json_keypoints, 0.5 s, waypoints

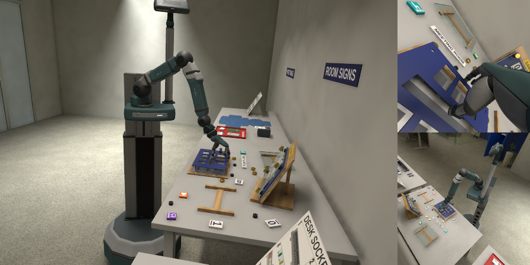R 365 445 51, 16 -8 -98, 36 93 -1, 48, tips 15 5 124, 16 91 126, 7 45 63. Base. Camera 1713 40 606, -94 19 -28, 18 98 5
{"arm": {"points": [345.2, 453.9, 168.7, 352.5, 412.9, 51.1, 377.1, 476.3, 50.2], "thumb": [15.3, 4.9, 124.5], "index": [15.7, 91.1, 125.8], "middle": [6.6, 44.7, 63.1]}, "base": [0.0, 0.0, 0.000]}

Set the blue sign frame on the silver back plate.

{"arm": {"points": [343.7, 453.8, 163.4, 354.0, 419.7, 45.8, 373.2, 469.3, 45.1], "thumb": [16.3, 30.4, 122.5], "index": [16.9, 65.3, 124.8], "middle": [6.6, 44.0, 63.6]}, "base": [-0.1, 0.0, 0.000]}
